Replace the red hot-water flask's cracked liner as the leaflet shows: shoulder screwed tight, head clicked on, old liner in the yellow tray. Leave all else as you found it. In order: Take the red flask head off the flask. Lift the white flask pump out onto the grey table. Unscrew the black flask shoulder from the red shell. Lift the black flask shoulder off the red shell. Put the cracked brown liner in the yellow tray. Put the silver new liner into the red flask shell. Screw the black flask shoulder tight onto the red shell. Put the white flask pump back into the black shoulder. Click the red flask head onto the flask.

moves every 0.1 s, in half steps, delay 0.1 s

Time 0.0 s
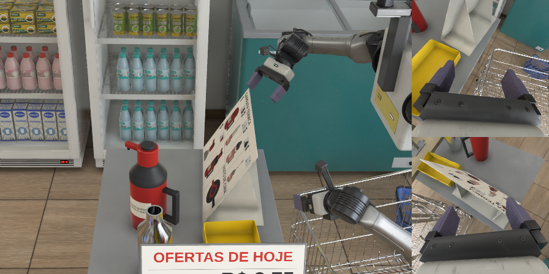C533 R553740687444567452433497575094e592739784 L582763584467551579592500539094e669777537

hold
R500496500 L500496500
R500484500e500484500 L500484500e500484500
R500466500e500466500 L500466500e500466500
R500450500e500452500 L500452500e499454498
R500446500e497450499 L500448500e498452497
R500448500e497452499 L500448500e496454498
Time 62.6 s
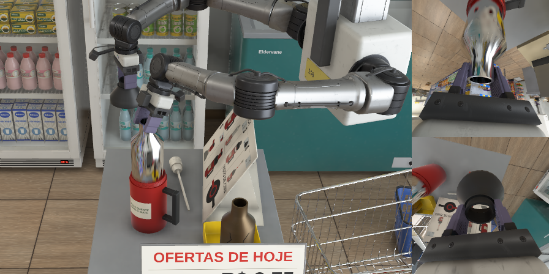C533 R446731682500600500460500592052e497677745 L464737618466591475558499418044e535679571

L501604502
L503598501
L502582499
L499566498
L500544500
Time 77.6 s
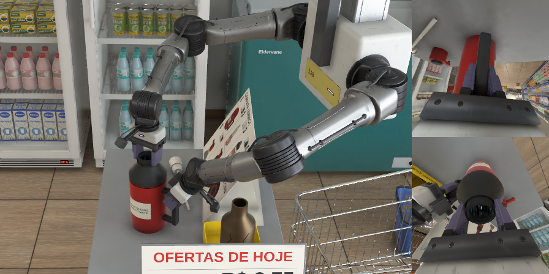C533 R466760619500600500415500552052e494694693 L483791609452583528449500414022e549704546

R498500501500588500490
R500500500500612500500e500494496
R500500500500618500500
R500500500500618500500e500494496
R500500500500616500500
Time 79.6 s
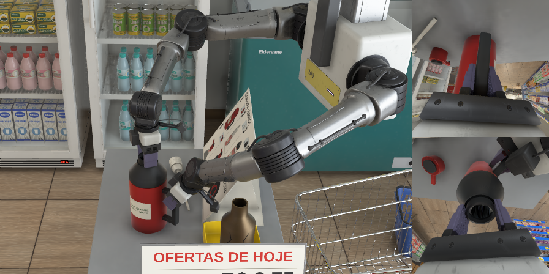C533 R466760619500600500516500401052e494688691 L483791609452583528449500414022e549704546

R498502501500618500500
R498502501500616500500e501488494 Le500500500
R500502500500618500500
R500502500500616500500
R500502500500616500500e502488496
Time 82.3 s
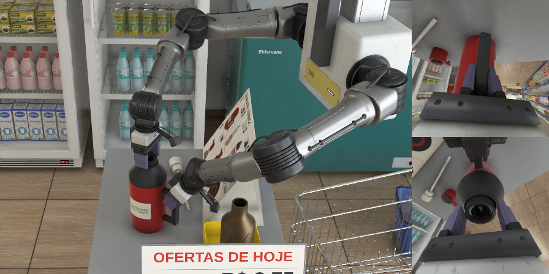C533 R466760619500600500477500403062e494687691 L483791609452583528449500414022e549704546

R500500500500396500500
R500500500500396500500e499506503
R500500500500402500460
R502500499500436500460
R500502500500474500460
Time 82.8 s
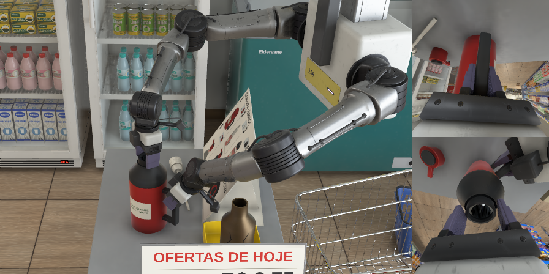C533 R466761619500600500556500417062e494690692 L483791609452583528449500414022e549704546

hold
R500500500500500500460
R501500502500502500460
R501500502500508500490
R500502500500540500490e501494497
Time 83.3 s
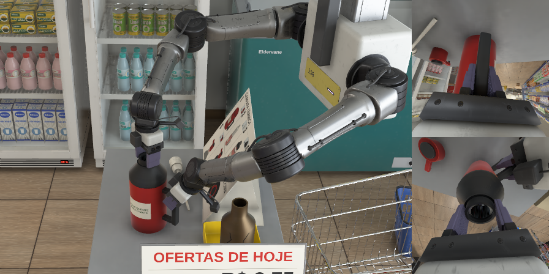C533 R466761619500600500557500418053e494690692 L483791609452583529449500414022e549704546

R500504500502576499490
R500506500500596500500
R501508502500600500500e500494496
R500508500500602500500e501492494
R500508500500602500500e503494493
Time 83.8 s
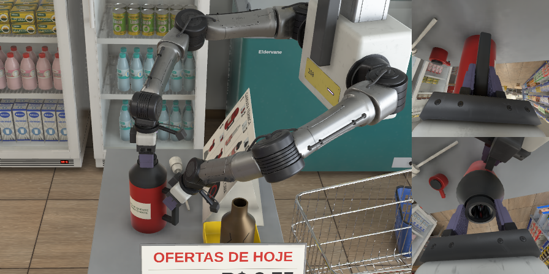C533 R466761619500600500491500400053e494688691 L483791609452583529449500414022e549704546

R502508499500602500500e501498494
R500508500500602500500e501498494
R502508499500604500500e502496496
R502506499500598500500e502494496
R502506499500566500490
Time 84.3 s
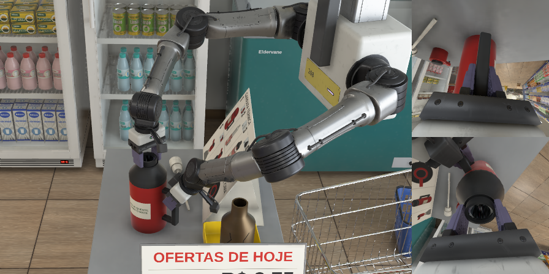C533 R466761619500600500414500449053e494686690 L483791608452583529448500414022e549703546

R501504497498532501490
R499504498500510500490
hold
hold
hold
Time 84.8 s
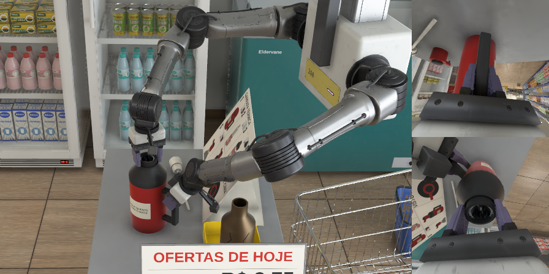C533 R466761619500600500409500460053e494686690 L483791608452583529448500414022e549703546

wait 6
R500504500498536501500
R500504500498562501500
R500504500500552500500
hold
hold
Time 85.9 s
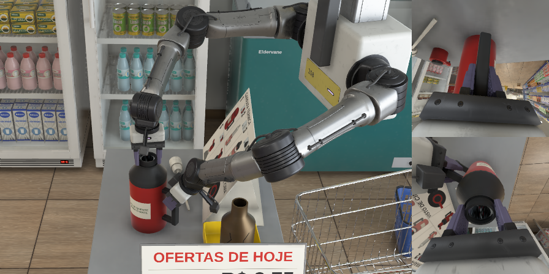C533 R466761619500600500401500484052e494686690 L483791608452583529448500415022e549703546

hold
R500500500500500500500
hold
hold
hold
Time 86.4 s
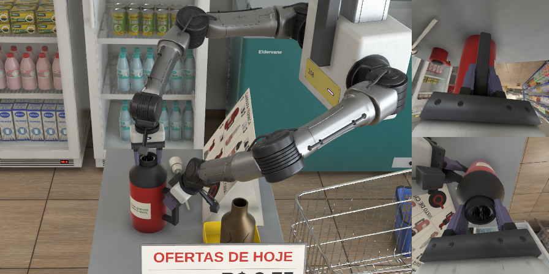C533 R466761619500600500401500485052e494686690 L483791609452583529449500414022e549704546

R500500500500502500514
hold
hold
hold
hold
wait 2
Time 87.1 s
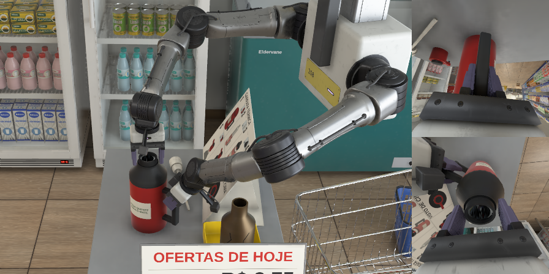C533 R466761619500600500401500485066e494686690 L484791609452583529449500414022e549704546

hold
R501480497500506500500
R499458498
R499442503498504501500
R503446512497500499500
R507470526494500499500
R508498544492498498500
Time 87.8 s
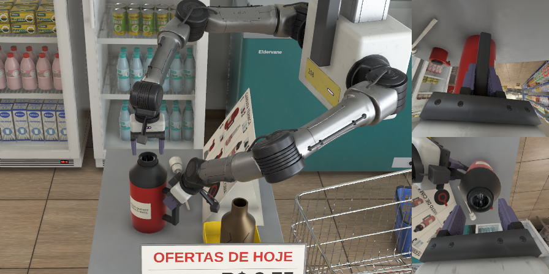C533 R467751621500600499401500488066e494679695 L484791609452583529449500414022e549704546

R512532565487498498500e489500582
R516554582485496498500
R518568594483496496500
R521572598482496497500
R522574600482496497500
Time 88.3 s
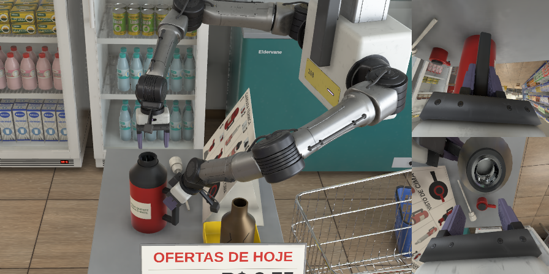C533 R470761640502599487401500486066e492684720 L484791609452583529449500414022e549704546

R520574601481496495500e515540608
R519572599481496495500
R519572599482496497500
R522572600482496497500
R520572601481496495500
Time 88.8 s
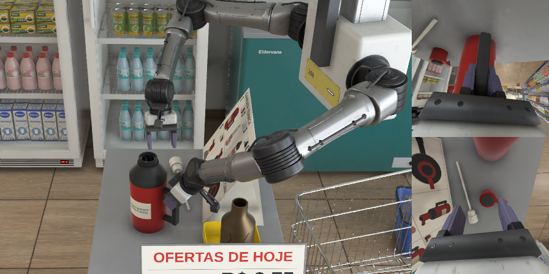C533 R475778662505596472402500482066e496693742 L484791609452583529449500414022e549704546

R520572601481496495500
R520572601481496495500e548542578
R519568596482496497500e549542568
R518560586485496498500
R513548567487496498500
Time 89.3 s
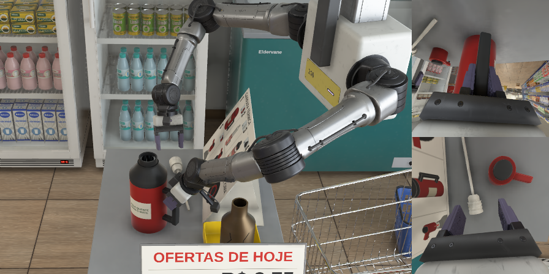C533 R480796688510589456402500479066e508705764 L484791609452583529449500414022e549704546

R508532544492498498500
R504516521
hold
hold
hold
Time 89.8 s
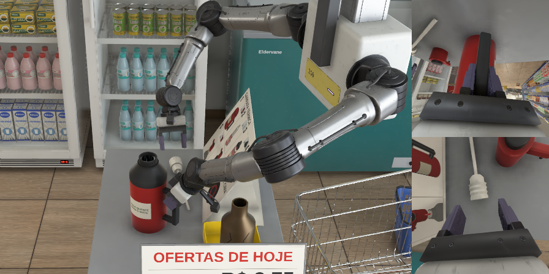C533 R482804698511586451403500477066e514710770 L484791609452583529449500414022e549704546

hold
R504516491
R508532483500502500500
R510546475
R508548474500502500488
R504540476
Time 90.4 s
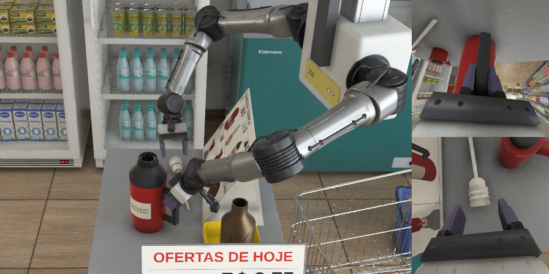C533 R483811694511586451402500478066e513714767 L484791609452583529449500414022e549704546

R503528482
R502516492
hold
hold
R500498500500500500460
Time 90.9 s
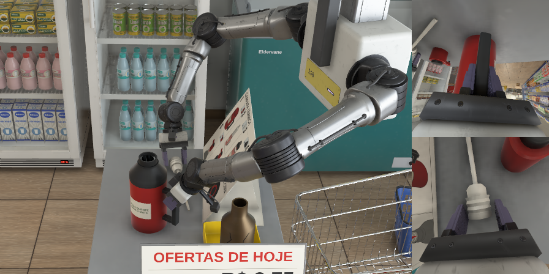C533 R484816691511586451402500478054e511718763 L484791609452583529449500414022e549704546

R500500500500500500460
R500500500500500500460
R500500500500500500490
R500500500500500500490
R500500500500500500490
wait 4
R500478500e497480507
R500450500e495460515
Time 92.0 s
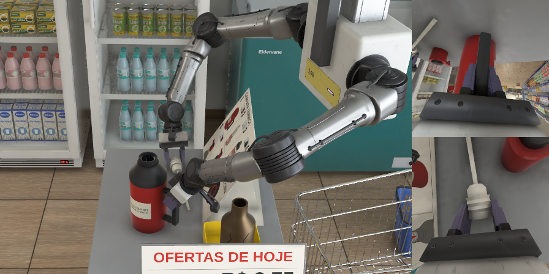C533 R484816691511586451402500478041e511718763 L484791609452583529449500414022e549704546

R496414498503494501500
R497394492508488502500
R497378483517476504500
R496376474524464509500e475418487
R493376469531456512500e468418468
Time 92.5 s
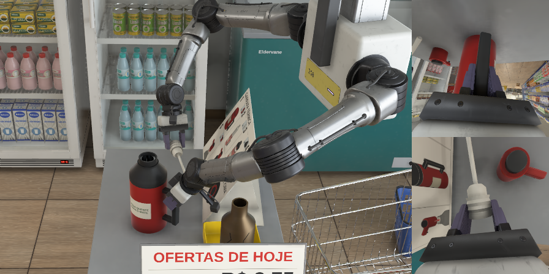C533 R484794690513589457405500470041e510704767 L484791609452583529449500414022e549704546

R491376466533454515500e467416462
R490374464530452519500e471420457
R490376464529452520500e476422454
R488370465528452523500
R487374463527450525500
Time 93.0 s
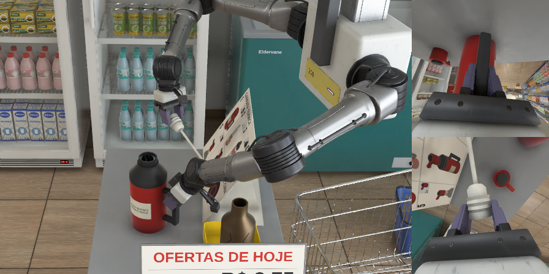C533 R481759681509599489426499432041e502679755 L483791609452583529449500414022e549704546

R486372462524450527500
R485374460521452530500e497418453
R485372457517452532500e503416456
R483374454517450534500e508420460
R483378449513448537500e513428464
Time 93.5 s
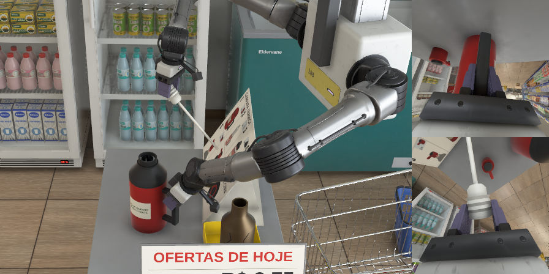C533 R477727671483598506462499407041e502659744 L483791609452583529449500414022e549704546

R481378443510448539500e515434467
R481382434504446540500e517442471
R478388427502444541500e516450473
R477404418497444542500e511464472
R478420410493446542500e504478472
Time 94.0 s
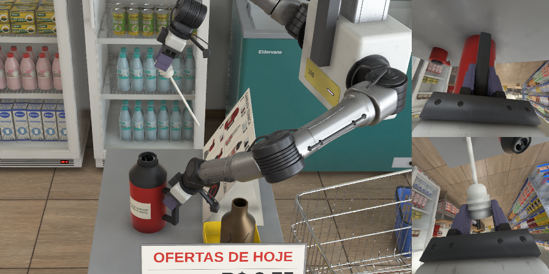C533 R472697655449586495510500400041e505645737 L483791609452583529449500414022e549704546

R478454403490450537500e493494466
R479484398488456531500
R479510393486458527500
R479520393485460526500
R483522412487468520500e478534457
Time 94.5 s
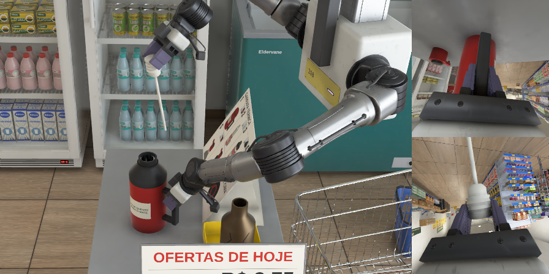C533 R467689632435568467546500411041e503646728 L483791609452583529449500414022e549704546

R489518436488478515500e486524469
R495510470493488507500e492514486
R498506489
hold
hold
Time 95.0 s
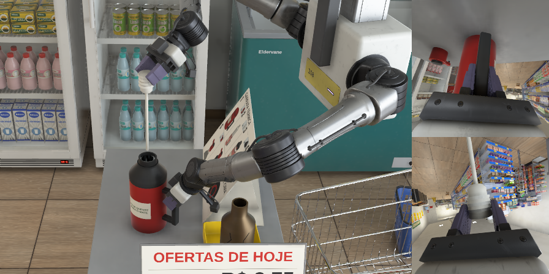C533 R465692618435557450561500421041e499651721 L483791609452583529449500414022e549704546

R501514502496500505500
R501532502493500511500
R501556502
R500574500e484546493
R500594500e482556490
